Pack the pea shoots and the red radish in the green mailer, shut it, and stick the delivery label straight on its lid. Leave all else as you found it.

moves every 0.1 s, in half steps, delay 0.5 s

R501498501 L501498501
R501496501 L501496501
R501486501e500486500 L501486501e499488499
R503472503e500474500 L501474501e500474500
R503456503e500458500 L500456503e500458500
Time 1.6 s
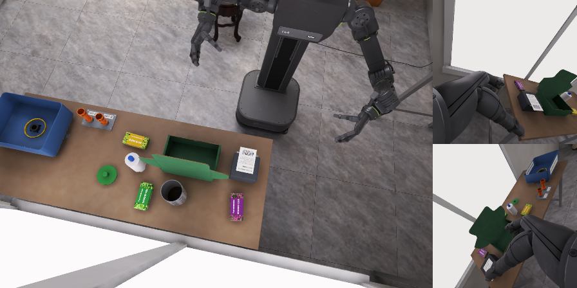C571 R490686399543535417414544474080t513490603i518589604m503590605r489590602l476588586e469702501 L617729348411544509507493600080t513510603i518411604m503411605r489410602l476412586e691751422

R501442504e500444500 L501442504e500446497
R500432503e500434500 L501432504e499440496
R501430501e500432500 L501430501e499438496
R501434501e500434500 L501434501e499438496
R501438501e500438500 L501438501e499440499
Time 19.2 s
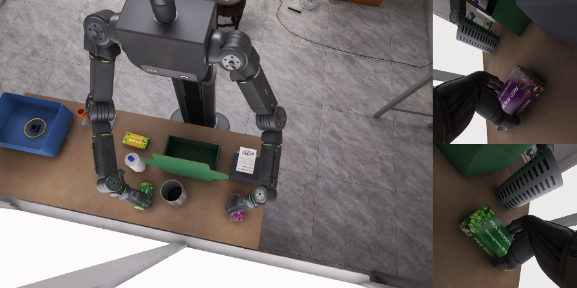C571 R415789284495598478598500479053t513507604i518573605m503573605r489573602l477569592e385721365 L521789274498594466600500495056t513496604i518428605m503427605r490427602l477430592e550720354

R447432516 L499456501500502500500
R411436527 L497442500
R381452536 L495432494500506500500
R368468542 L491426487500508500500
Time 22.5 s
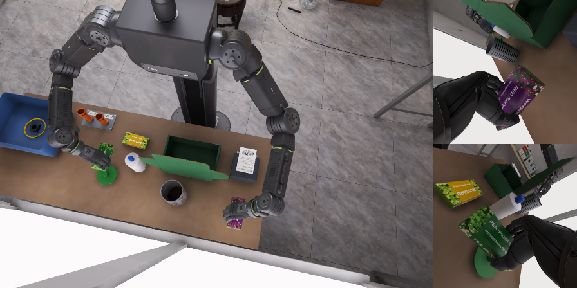C571 R373769328496598479598500479053t513507604i518572605m503573605r489573602l477569592e353708413 L519757269493594466598500479053t513494604i518428605m503428605r489428602l477431592e561707350

B443517501
B451515501
B462511501
B475508500
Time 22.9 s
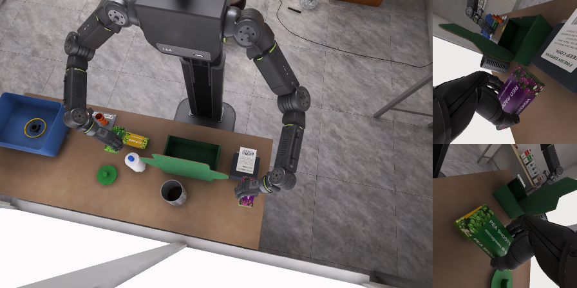C571 R386768351495597478598500480053t513507604i518572605m503573605r489573602l477569592e365709434 L532757293493594466598500479053t513494604i518428605m503428605r489428602l477431592e573707371

B488503500
hold
hold
hold
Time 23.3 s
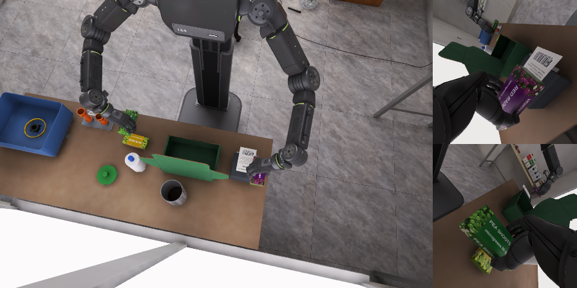C571 R397768370495597478598500480053t513507604i518572605m503573605r489573602l477569592e375709452 L543757312493594466598500480053t513494604i518428605m503428605r489428602l477431592e583707390

hold
hold
hold
hold
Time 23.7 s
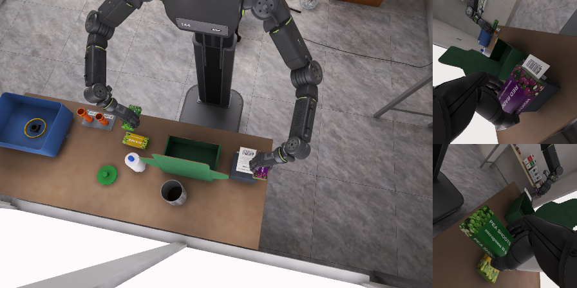C571 R398768371495598478598500480053t513507604i518572605m503573605r489573602l477569592e377709455 L544757314493594466598500480053t513494604i518428605m503428605r489428602l477431592e584707393

hold
hold
hold
hold
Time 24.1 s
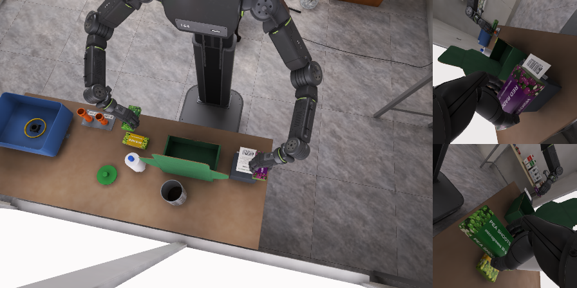C571 R398768372495597478598500480053t513507604i518572605m503573605r489573602l477569592e376709455 L544757314493594466598500480053t513494604i518428605m503428605r489428602l477431592e585707393

R526492487 L488498508
R554486467 L474498513
R585476444 L454496521
R607470430 L442496526
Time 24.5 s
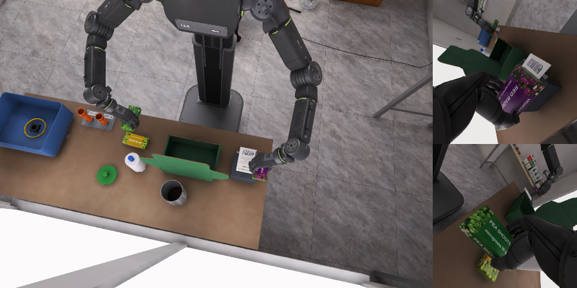C571 R398768371495598478598500480053t513507604i518572605m503573605r489573602l477569592e377709455 L544757314493594466598500480053t513494604i518428605m503428605r489428602l477431592e585707393

R618466425 L431496531
R624466422 L423496535
R627466422 L421494535
R628466421499498499500 L419494536499502501500
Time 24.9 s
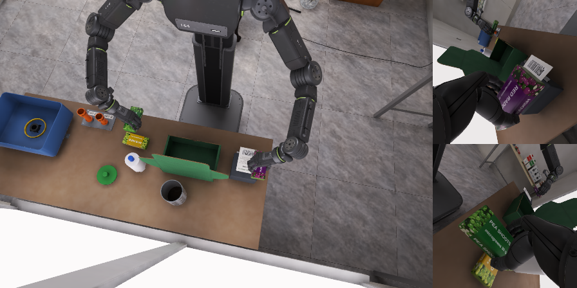C571 R404767368495598479598500480053t513507604i518572605m503573605r489573602l477569592e378711452 L541757315493594466598500480053t513494604i518428605m503428605r489428602l477431592e585708394

R628472421 L419496536
R627476420 L419496536
R627488420 L425494533
R623500421 L431494531
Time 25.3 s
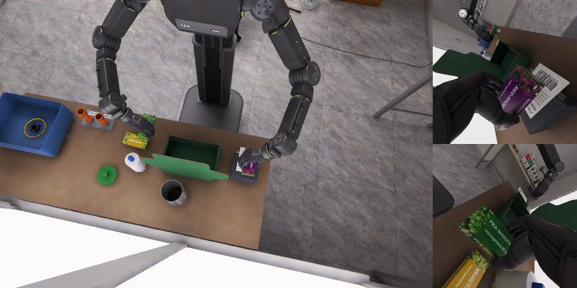C571 R422762355495598479598500480053t513507604i518572605m503573605r489573602l477569592e386716439 L530756320493594466598500480053t513494604i518428605m503428605r489428602l477431592e584710395

R608510431 L442494526
R588514445 L454496521
R555510466 L472496514
R528506483 L484496509
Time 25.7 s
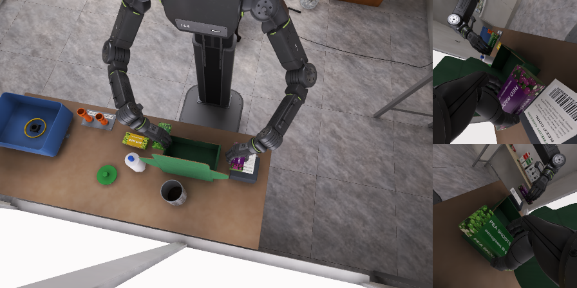C571 R442759342496598479598500481053t513507604i518572605m503573605r489573602l477569592e397718424 L517756325493594466598500479053t513494604i518428605m503428605r489428602l477431592e581713396

hold
hold
hold
hold
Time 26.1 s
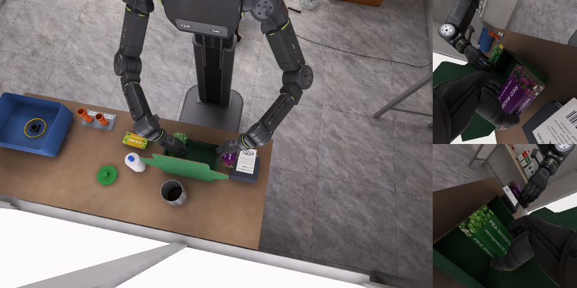C571 R457761332496598479598500481053t513507604i518572605m503573605r489573602l477569592e409718413 L510755328493594466598500479053t513494604i518428605m503428605r489428602l477431592e578714396

R500526500 Lt501487499i499507499m500503500
R499556496
R499590493
R496608493
R497604494
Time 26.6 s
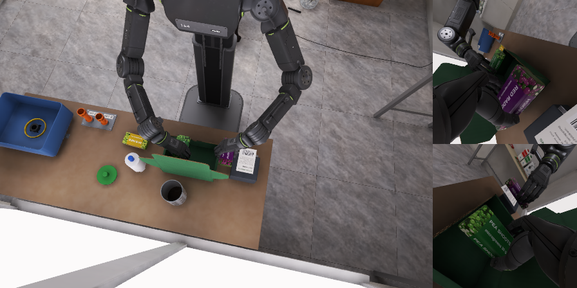C571 R458761331496598478598500481053t513507604i518572605m503573605r489573602l477569592e410718412 L509755329493594466598500479053t513494604i518428605m503428605r489428602l477431592e578714396

R497590497
R499572499
R499560501t500509500i499494500m500497499
R499540501t500503500i500498500m500499500r500499500 Lt499488499i500507500
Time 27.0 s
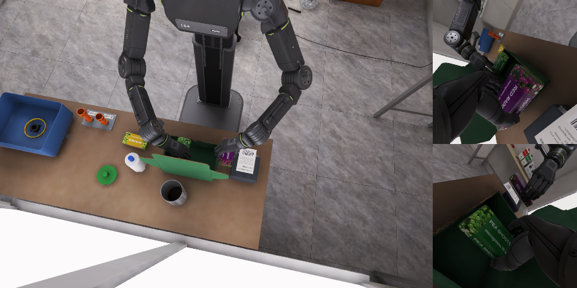C571 R458770330496598479598500481053t513507604i518572605m503573605r489573602l477569592e414719411 L509755329493594466598500479053t514493604i517428605m503428605r489428602l477431592e578714396

Rt500499500i500501500m500501500r500501500l500501500
Rt500499500i500502500m500502500r500502500l500502500
Rt500499500i500502500m500502500r500503500l500503500
Rt500498500i500502500m500503500r500503500l500503500
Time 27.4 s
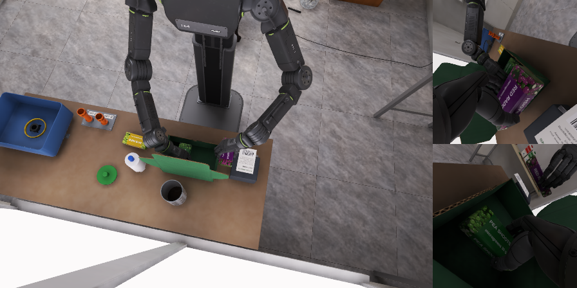C571 R458784329496598479598500481053t513507604i518572605m503573605r489573602l477569592e420720409 L509755329493594466598500479053t514493604i517428605m503428605r489428602l477431592e578714396

Rt500494500i500505500m500505500r500506500l500506499
Rt500493500i500506500m500505500l500509498
Rt500495500i500504500
hold
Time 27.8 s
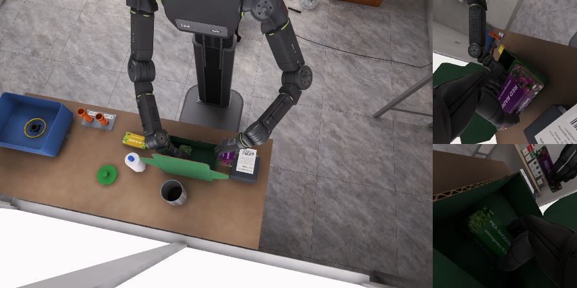C571 R458788329496598478598500481056t513505604i518574605m503574605r489574602l477570592e422719408 L509755329493594466598500479053t513493604i517428605m503428605r489428602l477431592e578714396

Rl500501499
hold
R499494501
R500466503500504500500l500502499
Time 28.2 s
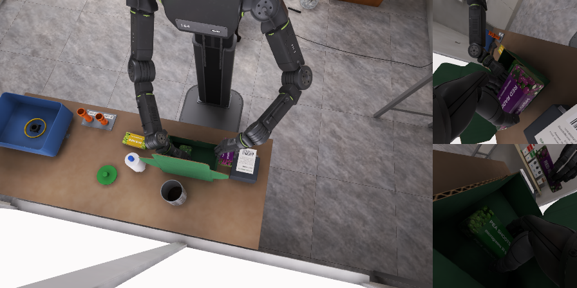C571 R458788329496598478598500481069t513498604i518580605m503580605r489580602l476581590e422719408 L509755329493594466598500479053t513493604i517428605m503428605r489428602l477431592e578714396

R500438503500508497500t500503500i500497500m500497500r500497500l500496501
R498424507502520490500t500509500i500492500m500491500r500492500l500491501 L494500503
R498428510504532483500t500512500i500488500m500488500r500488500l500488501 L487500504
R498438510505542479500t500512500i500488500m500488500r500488500 L479502503
R499446511505546476500t500501500i500499500m500499500r500494500l499500500 L473502503
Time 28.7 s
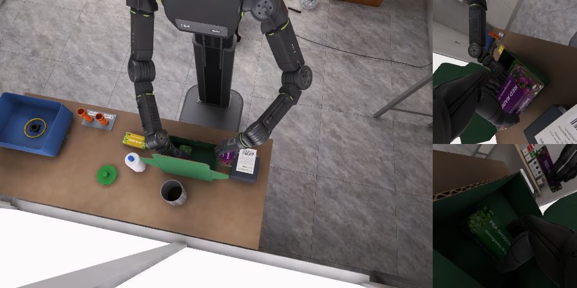C571 R458788329496598478598500481069t513498604i518580605m503580605r489580602l477578590e421719408 L509755329493594466598500479053t513493604i517428605m503428605r489428602l477431592e578714396

R498452510505548476500t500506500i500498500m500499500r500495500l499499500 L470504503
R498458513505548476500t500501500i500497500m500498500r500498500l500499500 L464504503
R499462517505548476500t500504500m500495500r500497500 L460506504
R499466520505548476500t500504500i500496500m500495500 L457506504
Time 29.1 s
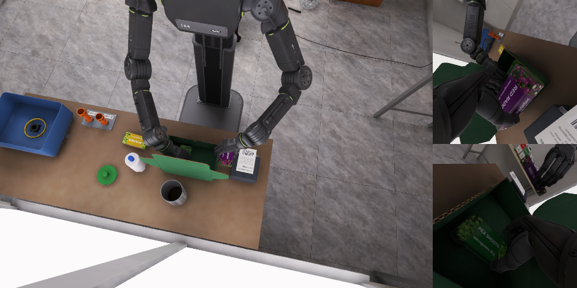C571 R458777329498598480595495470051t513507604i518571605m503571605r489571602l477567592e415722414 L508756329493594466598500479053t513493604i517428605m503428605r489428602l477431592e577715396

R500472524504548475500t500505500m500499500 L457506504
R499476528505550476500t500501500m500499500 L456506502
R500482533505550476500t500502500i500498500m500499500 L455508504
R501486537505548476500t499500500i500499500 L455508504
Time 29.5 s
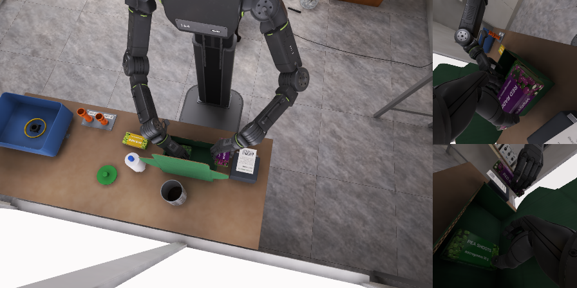C571 R458770331506598482583485447042t513512605i517566605m503567605r489565602l477566592e413725421 L503756329493594466598500479053t513493604i517428605m503428605r489428602l477431592e574716394

R500492541505548476500 L455506504t498488499
R499494544505548476500e528524572 L455506504
R498498545505548476500e526520573 L456506505
R499498547505548476500e519514569 L457506504
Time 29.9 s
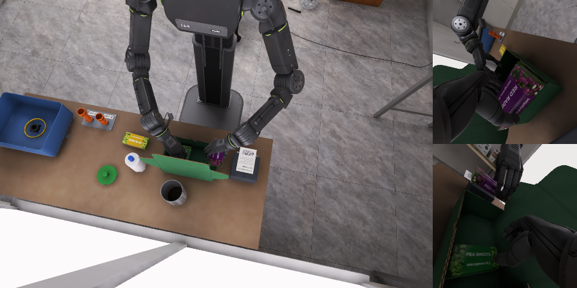C571 R458766334514597482564478426036t513515605i517564605m503564605r489564602l477566592e415730430 L497758329493594466598500479053t513493604i517428605m503428605r489428602l477431592e569718393

R502500547505548476500e518512567 L460506504
R503500548505548476500e517508566 L464506503
R503500548505548476500e520506563 L469504501t501488500
R502498547505548476500e523504561 L473502503
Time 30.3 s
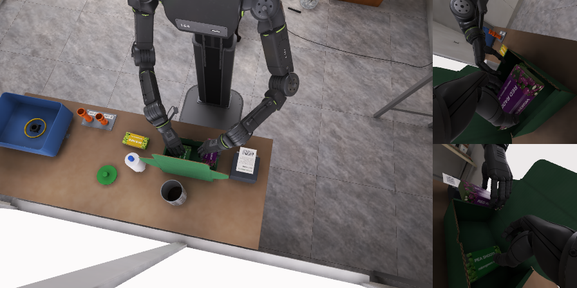C571 R459764340522596481539473412034t512516605i517563605m503563605r489564602l477566592e420734442 L490759329493594466598500479053t512493604i517428605m503428605r489428602l477431592e564719391

R500498541505542479500e522502553 L479502503
R501498534504534483500e519502542 L483502502
R500498521502522490500e513500526
R501500513500512494500e506500513 L494500503
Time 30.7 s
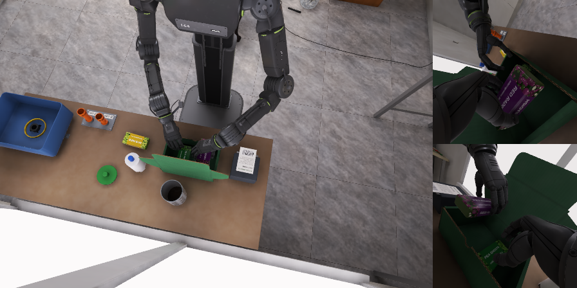C571 R459764347528593477512473404034t512516605i517563605m503563605r489564602l477566592e423735452 L483760329493594466598500479053t512493604i517428605m503428605r489428602l477431592e560720390

Re501500504
hold
hold
hold
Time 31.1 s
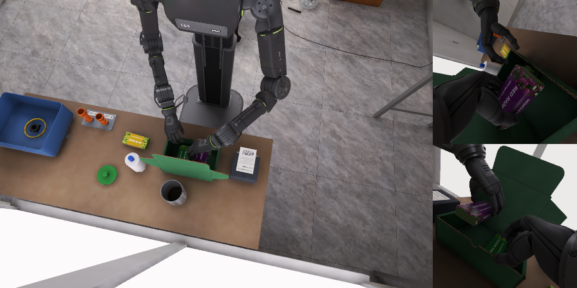C571 R459764353533591473489475404034t512516605i517563605m503563605r489564602l477566592e425736459 L480761330493594466598500479053t512494605i517428605m503428605r489428602l477431592e558721390

R501516501t500503500i500497500m500497500r500497500l500498500e490500495 L500526500
R501532501t501503500i500498500m500499500r500495500l500495500e482498492 L500558497
R501544501t501508499i500496500m500498500r500496500e485498492 L500592494
R500548503t500501500i500499500e492498494 L499608493
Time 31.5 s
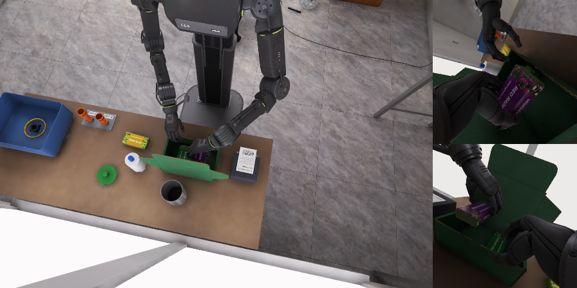C571 R459764354533590471484476404034t512516605i517563605m503563605r489564602l477566592e426736461 L480761330493594466598500479053t512493605i517428605m503428605r489428602l477431592e557721390

R500546503t500504499i500497499m500498500e500500497 L500602494
R500542503t500499500i500499500m500498500e503502497 L499588496
R501528501e504502496 L500572497
Re503500497 L501560499t501491499i500505500
L500540500t500497500i500502500m500501500r500501500
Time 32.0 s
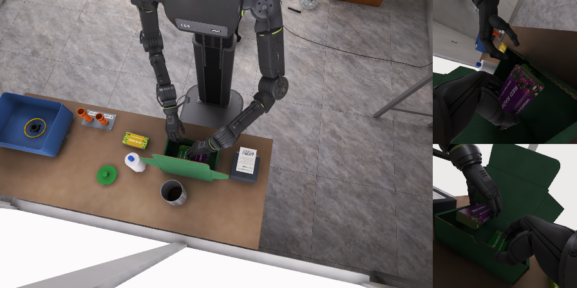C571 R460769354533590471484476404027t513521604i517560605m503561605r489560602l477561592e424735460 L480770329492594466598500479053t512493605i517428605m503428605r489428602l477431592e554722391

R500502503 Lt500501500i500499500m500499500r500499500l500499500
Lt499501500m500498500r500498500l500498500
Lt500501500i500498500m500498500r500497500l500497500
Lt500502500i500497500m500497500r500497500
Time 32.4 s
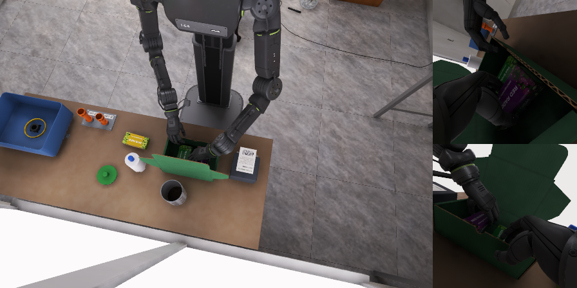C571 R460775354533590471484476404025t513521604i517558605m503559605r489559602l477561592e424736460 L479783328492594466598500479053t512494605i517428605m503428605r489428602l477431592e550724391

Lt500505500i500494500m500494500r500494500l500496500
Lt500506500i500494500m500494500r500494500l500492498
hold
Lt500502500l500494498
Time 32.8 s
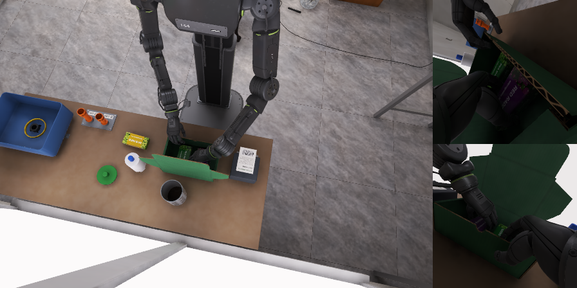C571 R460776354533590471484476404025t513520604i517558605m503559605r489559602l477561592e424735460 L479788328493594466598500479057t512496604i517426605m503426605r489426602l477429592e547724391

hold
hold
Rt500501500i500497500m500498500r500497500l500498500 L500494503
Rt500504500i500495500m500495500r500495500l500495500 L500468503
